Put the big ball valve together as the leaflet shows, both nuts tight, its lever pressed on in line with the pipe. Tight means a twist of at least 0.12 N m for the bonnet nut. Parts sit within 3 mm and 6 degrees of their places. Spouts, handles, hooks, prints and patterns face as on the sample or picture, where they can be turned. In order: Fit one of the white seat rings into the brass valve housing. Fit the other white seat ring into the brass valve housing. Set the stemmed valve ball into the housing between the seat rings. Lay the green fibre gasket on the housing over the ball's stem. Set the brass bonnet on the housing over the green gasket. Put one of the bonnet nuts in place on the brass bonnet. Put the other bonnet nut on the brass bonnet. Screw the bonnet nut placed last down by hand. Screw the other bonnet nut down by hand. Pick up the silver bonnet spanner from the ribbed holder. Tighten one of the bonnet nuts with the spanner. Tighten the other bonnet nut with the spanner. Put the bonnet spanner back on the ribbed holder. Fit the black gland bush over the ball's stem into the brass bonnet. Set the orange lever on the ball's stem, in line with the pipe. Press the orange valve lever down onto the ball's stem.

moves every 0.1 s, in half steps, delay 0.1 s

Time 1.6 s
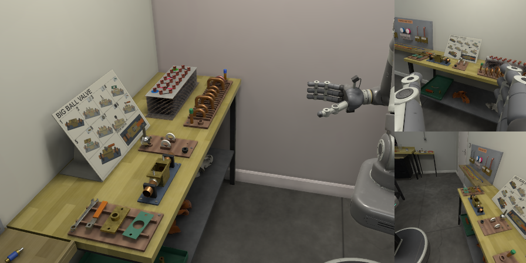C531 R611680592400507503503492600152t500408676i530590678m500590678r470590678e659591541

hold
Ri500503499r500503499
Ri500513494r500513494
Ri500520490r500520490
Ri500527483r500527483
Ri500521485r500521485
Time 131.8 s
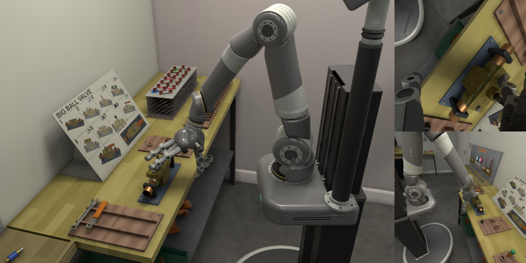C531 R472719541465593487414462467152t500407676i530625657m500590678r470624657e548579516

R479504468m500499500
R463504491m500499500
R465502515m500501500
R477502532
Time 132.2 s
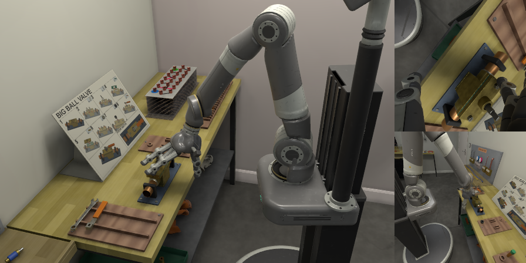C531 R467720536465593487414462466152t500407676i530625657m500590678r470624657e548579515

R497500539
R521498536
R533496518m500495502
R538498490m500495502
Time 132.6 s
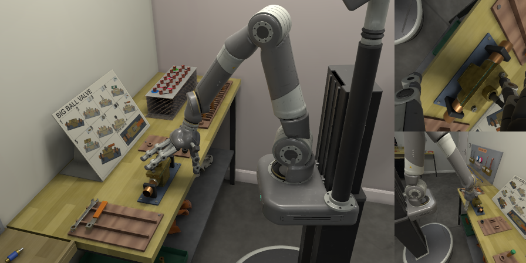C531 R468719543465593487414462466152t500407676i530625657m500593677r470624657e545580517

R523500468
R501502458m500499500
R479504468m500501500
R465504490
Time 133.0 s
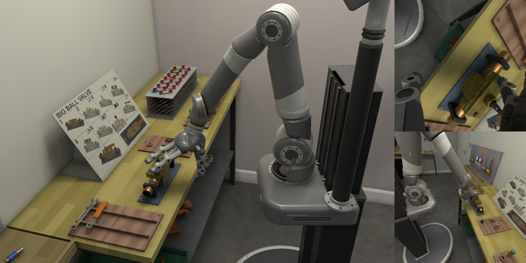C531 R471719536465593487414462467152t500407676i530625657m500590678r470624657e550579515

R464502514
R478500531m500499500
R499498538
R520498535m500496501
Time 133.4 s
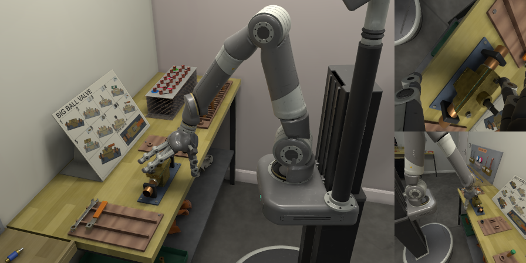C531 R465720540465593487414463466152t500407676i530625657m500594677r470624657e545580516

R532498516
R538498490m500495502
R525500467
R501502458m500499501
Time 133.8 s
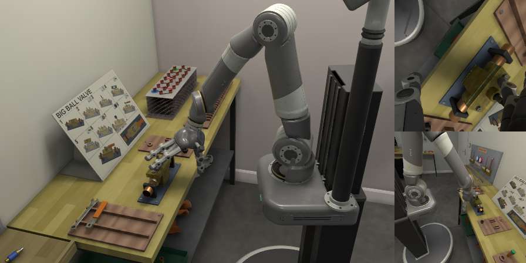C531 R472719541465593487414462467152t500407676i530625657m500590678r470624657e549579516

R478504469m500501500
R465504490
R466502513
R477500532
